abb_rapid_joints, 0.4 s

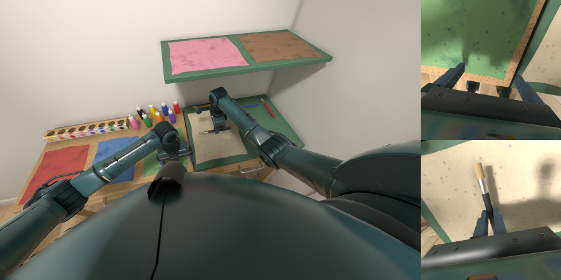R joints 42 7 -30 60 24 -95 112, 551 -152 835, 0 0 -100, 100 -1 0, 13. L joints 42 20 -67 92 46 -93 61, 412 60 830, 0 0 -100, 0 -100 0, 110. Torso joints 476. Base. Head -13 54. Camera 100 -16 1394, 57 -13 -81, -22 -97 0
T_ROB_R: MoveAbsJ [41.7,6.8,-29.8,60.4,23.9,-95.5,112.3], vmax, fine, tool0;
T_ROB_R: g_MoveTo 13.3;
T_ROB_L: MoveAbsJ [42.3,19.9,-67.2,91.9,46.0,-93.0,61.5], vmax, fine, tool0;
T_ROB_L: g_MoveTo 110.0;
Set_torso [476.4];
Set_base [0.0,0.0,0.0];
Set_head [-12.9,54.2];

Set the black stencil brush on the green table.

T_ROB_R: MoveAbsJ [41.1,6.1,-30.0,57.8,23.3,-92.4,111.8], vmax, fine, tool0;
T_ROB_R: g_MoveTo 10.8;
Set_base [-0.2,-0.1,0.0];
